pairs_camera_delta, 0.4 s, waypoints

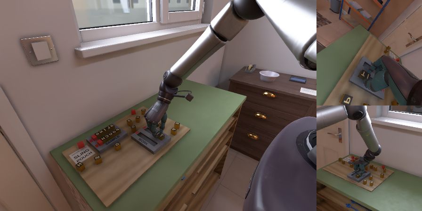R -1 118 682, 3 85 53, -68 40 -61, 8, tips 15 30 124, 15 61 125, 7 45 63, -10 43 56, -22 42 51. Base. Camera 1361, -2 -85 -52

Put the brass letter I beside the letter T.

position x=+0 y=-4 z=-3 grip=+7 thumb thumb_x=+0 thumb_y=-5 thumb_z=+0 index index_x=+0 index_y=+5 index_z=+0 ring ring_x=+0 ring_y=+0 ring_z=-1 little little_x=+0 little_y=+0 little_z=+0 | base forward=+0 left=+0 turn_left=+0.0
